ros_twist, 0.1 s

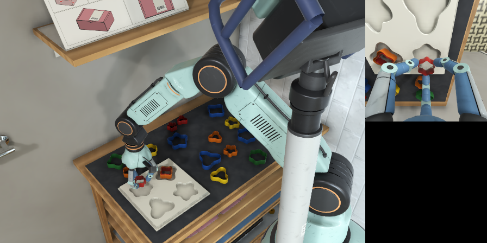R 489 231 928, 1 0 -100, 50 87 0, 37, tips 0 -26 146, 23 13 147, -24 13 147. Base. Camera -254 628 1823, 62 -49 -62, -64 -77 -3

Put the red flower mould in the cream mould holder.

twist: {linear: {x: -0.011, y: 0.000, z: -0.010}, angular: {x: 0.00, y: 0.00, z: 0.17}}
gripper: {position: 0.022}
thumb: {thumb_x: 0.000, thumb_y: 0.000, thumb_z: 0.000}
index: {index_x: 0.000, index_y: 0.000, index_z: 0.000}
middle: {middle_x: 0.000, middle_y: 0.000, middle_z: 0.000}
cmd_vel: {linear: {x: 0.000, y: 0.000}, angular: {z: 0.00}}
